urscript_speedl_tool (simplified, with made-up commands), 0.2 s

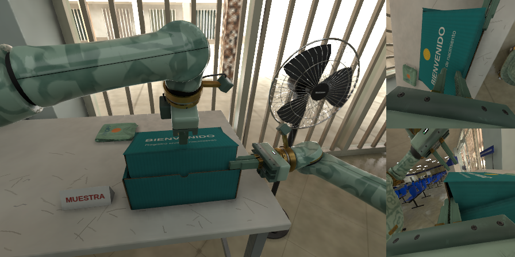R 102 311 359, -99 -1 -13, -13 7 99, 2. L -25 229 368, -5 92 38, 12 38 -92, 21. Base. Head -8 30. Camera 445, 0 50 87, 100 0 0

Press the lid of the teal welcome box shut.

right: speedl(in_tool([-0.003, 0.003, -0.002, 0.00, -0.01, 0.03]), a=5)
right: rq_move(255)
left: speedl(in_tool([0.009, -0.001, 0.051, -0.18, 0.01, 0.00]), a=5)
left: rq_move(205)
set_base([0.000, 0.000, 0.00])
set_head([0.00, 0.00])
